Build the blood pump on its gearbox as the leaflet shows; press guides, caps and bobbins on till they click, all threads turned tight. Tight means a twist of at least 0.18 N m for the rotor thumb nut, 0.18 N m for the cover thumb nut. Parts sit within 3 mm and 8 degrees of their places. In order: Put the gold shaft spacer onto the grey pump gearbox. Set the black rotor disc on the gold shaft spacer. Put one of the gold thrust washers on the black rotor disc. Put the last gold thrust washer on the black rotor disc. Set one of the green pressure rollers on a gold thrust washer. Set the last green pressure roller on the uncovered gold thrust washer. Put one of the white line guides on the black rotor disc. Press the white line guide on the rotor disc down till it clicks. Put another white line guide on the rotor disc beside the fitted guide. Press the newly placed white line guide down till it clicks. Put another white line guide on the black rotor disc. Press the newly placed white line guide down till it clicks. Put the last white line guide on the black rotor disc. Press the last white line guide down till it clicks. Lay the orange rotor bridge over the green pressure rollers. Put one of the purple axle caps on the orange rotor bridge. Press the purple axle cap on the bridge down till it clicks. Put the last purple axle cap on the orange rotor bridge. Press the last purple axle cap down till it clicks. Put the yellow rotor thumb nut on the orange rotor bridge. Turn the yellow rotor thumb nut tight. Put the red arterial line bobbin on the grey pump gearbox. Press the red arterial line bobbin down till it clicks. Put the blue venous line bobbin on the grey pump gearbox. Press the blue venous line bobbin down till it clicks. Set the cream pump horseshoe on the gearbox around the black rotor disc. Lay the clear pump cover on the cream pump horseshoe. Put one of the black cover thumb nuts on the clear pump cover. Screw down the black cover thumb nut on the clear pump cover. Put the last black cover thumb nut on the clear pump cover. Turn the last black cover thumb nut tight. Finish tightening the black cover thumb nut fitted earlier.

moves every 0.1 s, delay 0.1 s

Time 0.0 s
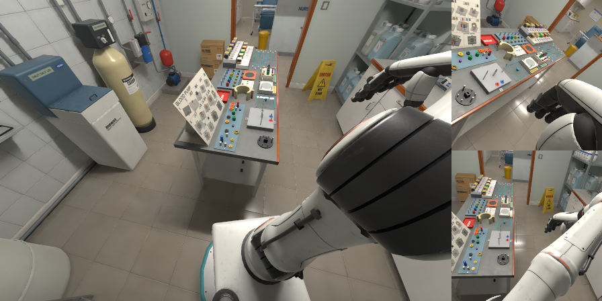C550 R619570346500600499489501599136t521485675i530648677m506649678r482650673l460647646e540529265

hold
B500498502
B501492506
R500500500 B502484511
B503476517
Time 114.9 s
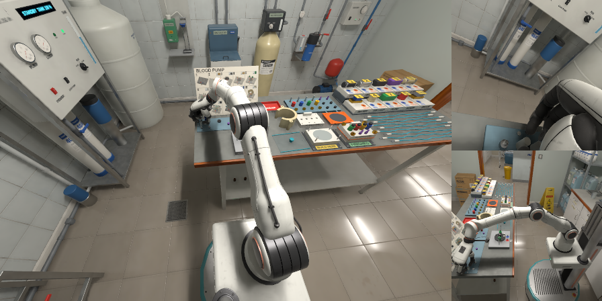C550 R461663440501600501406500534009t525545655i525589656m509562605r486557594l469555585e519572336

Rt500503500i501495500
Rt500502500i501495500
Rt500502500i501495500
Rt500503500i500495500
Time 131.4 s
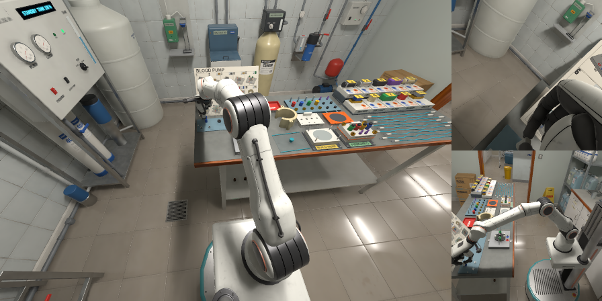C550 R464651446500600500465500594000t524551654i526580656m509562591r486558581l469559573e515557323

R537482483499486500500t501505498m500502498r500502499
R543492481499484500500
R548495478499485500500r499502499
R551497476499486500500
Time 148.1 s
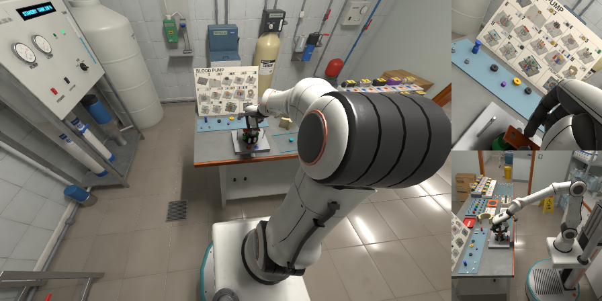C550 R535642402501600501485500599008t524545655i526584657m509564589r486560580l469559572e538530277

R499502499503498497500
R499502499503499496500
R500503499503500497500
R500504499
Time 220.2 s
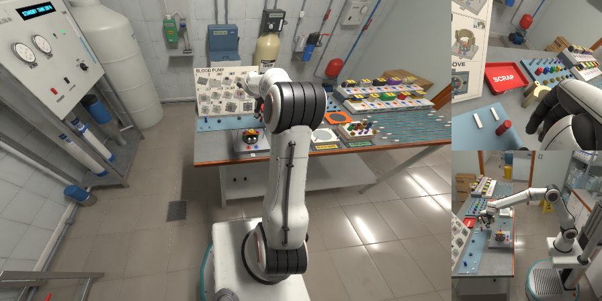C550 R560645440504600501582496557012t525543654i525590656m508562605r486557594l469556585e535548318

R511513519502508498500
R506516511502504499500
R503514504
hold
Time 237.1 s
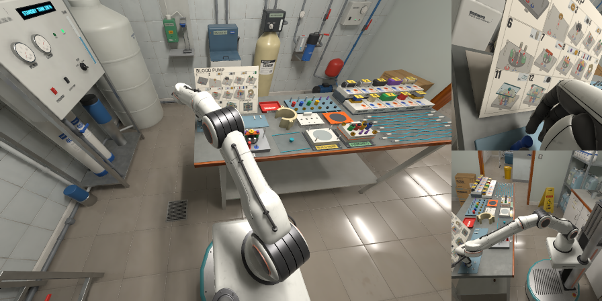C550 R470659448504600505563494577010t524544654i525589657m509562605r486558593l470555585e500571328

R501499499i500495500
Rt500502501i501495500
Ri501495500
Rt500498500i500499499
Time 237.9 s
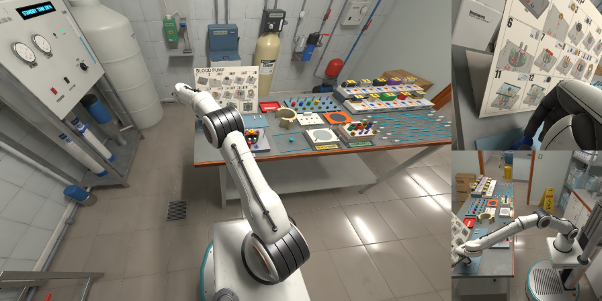C550 R470659448504600504563494577003t524548654i526582656m509561602r486558590l470555582e500571328

Rt501509497i501493497m500500495r500500496l501501496
Rr500501496
Rm500500496r500501496l500501497
Rm500500496r500501496l500501497
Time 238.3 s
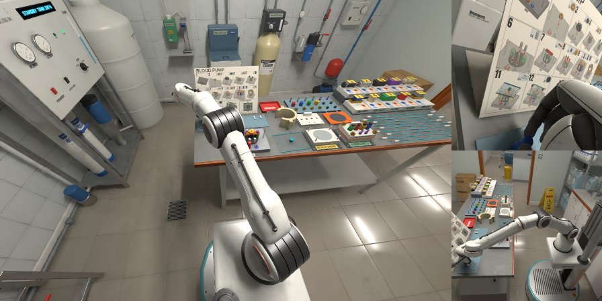C550 R470659448504600505563494577002t524549654i526582656m509561596r486558586l470557578e500571328

R501497499
R503485498m500500496r500501496l500501497
R506473495
R517468486m500501497r499501497l500501498
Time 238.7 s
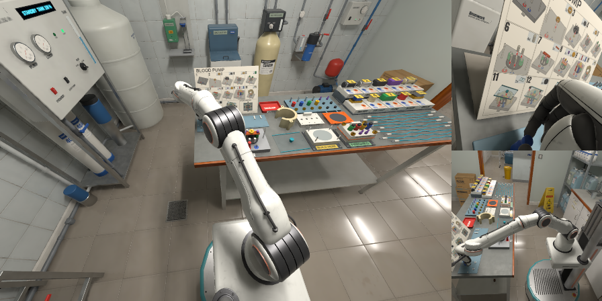C550 R471653447504600505563494577002t524549654i526582656m509562592r486559581l469558574e501568326

R528471478
R535478472m500502498r499502499l500501499
R538485469
R540489468
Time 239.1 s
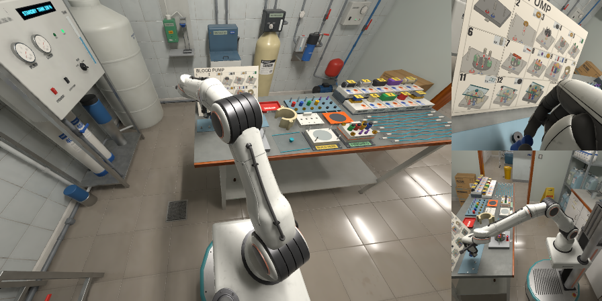C550 R482644437503600505563494577003t524549654i526582656m509563589r486560580l469559573e508555318

R540488468499499499500
R540488467
R540488468
R540489468
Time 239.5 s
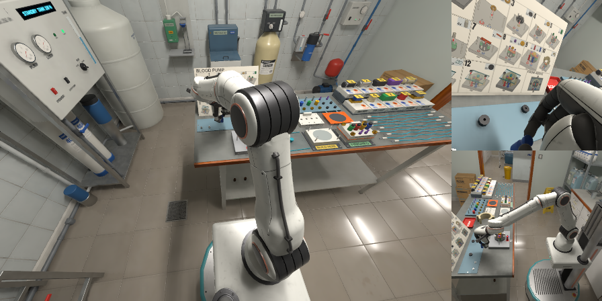C550 R499639423504600505562494578003t524549654i526582656m509564589r485561580l469559573e518541304

R539489468
R540488468
R539488469
R539489468499500500500
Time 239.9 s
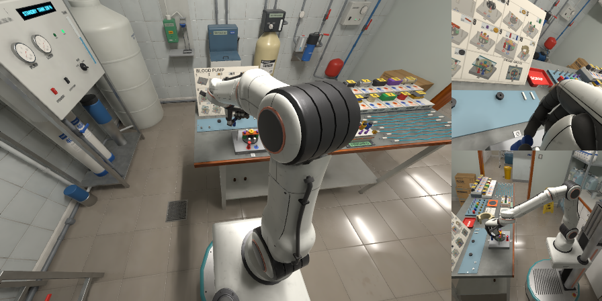C550 R519634408503600505562494578003t524549654i526582656m509564589r485561580l469559573e530532284

R539489468
R538490469
R536493470
R532502474499500499500
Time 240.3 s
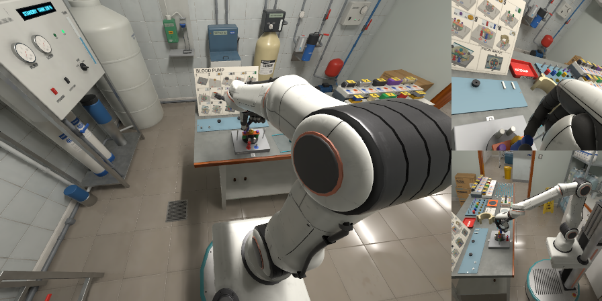C550 R535630394503600505562494578003t524549654i526582656m509564589r485561580l469559573e536529267

R527510479
R520520484
R514527488500500499500
R508529493
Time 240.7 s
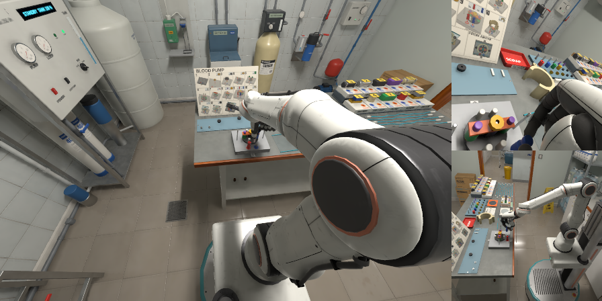C550 R544637387503600505562495579003t524549654i526582656m509564589r485561580l469559573e537529262

R503524497
R501514499
R500503500500500500500
hold
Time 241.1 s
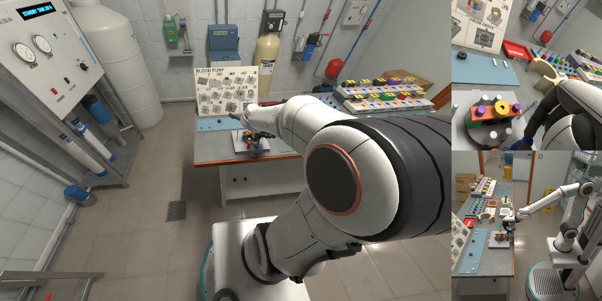C550 R545645386503600504562494579003t524549654i526582656m509564589r485561580l469559573e536529266

hold
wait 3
R500500500
hold
hold
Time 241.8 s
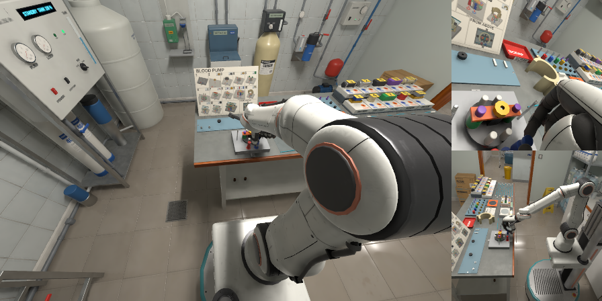C550 R545645386503600504562494579003t524549654i526582656m509564589r485561580l469559573e536529266

hold
R500500500
R500502500500500501500
R500504500
R501505500500500501500
R500505500
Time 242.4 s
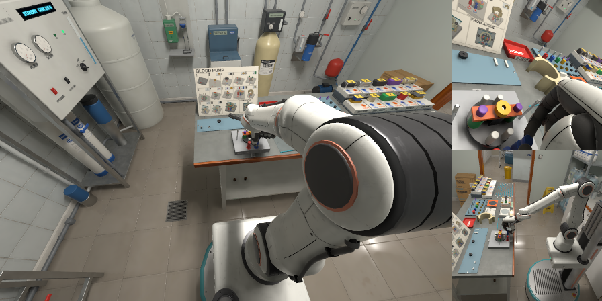C550 R545647386503600504562495579003t524549654i526582656m509564589r485561580l469559573e536529267

R500505499t502508497r500501499
R500505499
R501505499
R501505499
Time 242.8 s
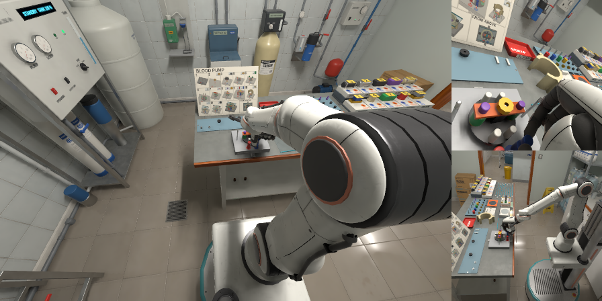C550 R545649386502600504561495579003t525549654i526582656m509564589r486561579l469559572e536529269

R501505500
R500505500
R500505499
R500505499
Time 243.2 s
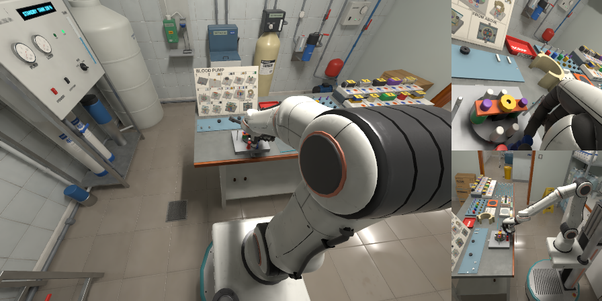C550 R545652386502600504562496579003t525549654i526582656m509564589r486561579l469559572e536529270

R500505500
R500503500
R500499499
hold
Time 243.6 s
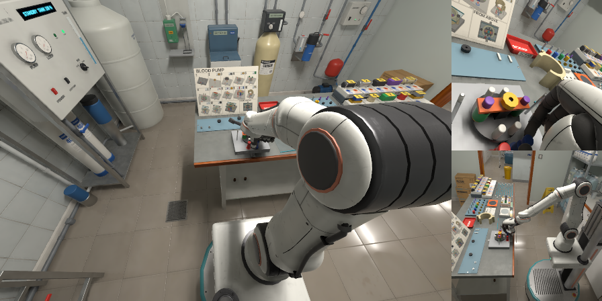C550 R545653387502600504561495579003t525549653i526582656m509564589r486561579l469559572e536529271

R501500500
hold
hold
hold
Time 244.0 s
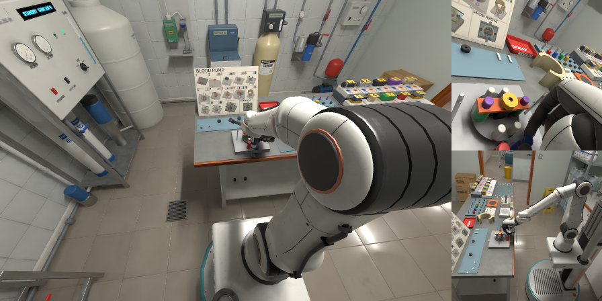C550 R545653386502600504562495579003t525549654i526582656m509564589r486561579l469559572e536529271

R500499500t501505498i501496498
Rt500501500i500499500
Rt500499500i500501500
R501498499t500498500i500501500
R500493499t500498500i500502500
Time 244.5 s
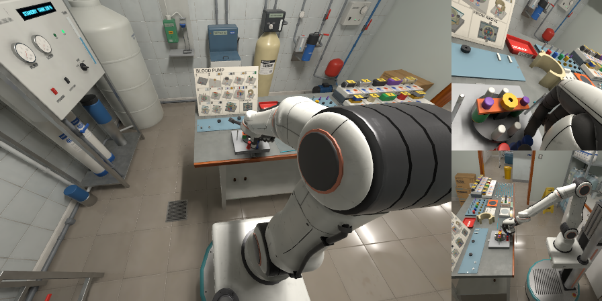C550 R545652386502600504562495579005t524547654i525584657m509564589r486561579l469559572e536529271

R500489499
R500492500
Ri499502500m500499503r500499502l500499502
Rt500501500m500499508r500498506l501497504
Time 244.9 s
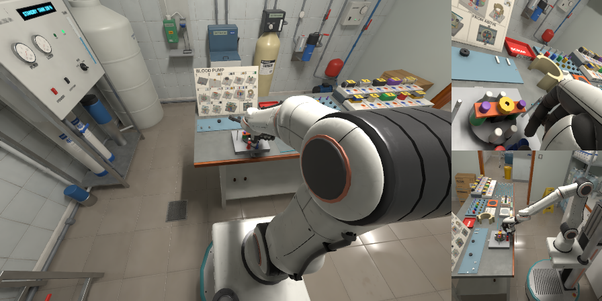C550 R545649386502600504561495579007t524546654i525585657m509564590r486561580l469559573e536529269

Ri500501500m500499508r500495507l502496506
R500499499t500503501i500497500m499499513r500497512l502497510
Rt500505501i501495500l501499508
Ri501495500
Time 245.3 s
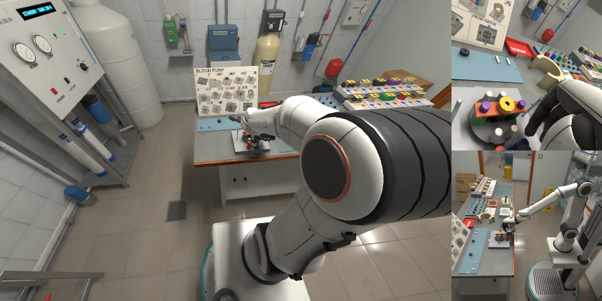C550 R545649386502600504562495579005t524548655i525585657m509562601r486556590l470555581e536529269

Rt500504500i501494500
Rt500498500i500495500
Rt500503497i500495497
R501503499t502514492i503487491m500500497r500501497l500501497
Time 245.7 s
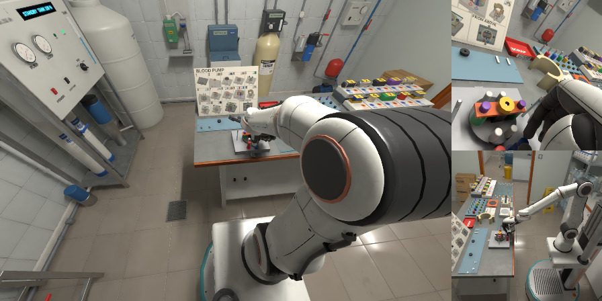C550 R545649386502600504562495579001t524549655i526580658m509562605r486557594l470555584e536529268

R501505498t503524487i504480486m500500495r500500496l501500496
R501506497t504526486i505477485r500500496l501501496
R500509497t504526486i504476485m500500495r500500496l501501496
R500512496m501500496r500500496
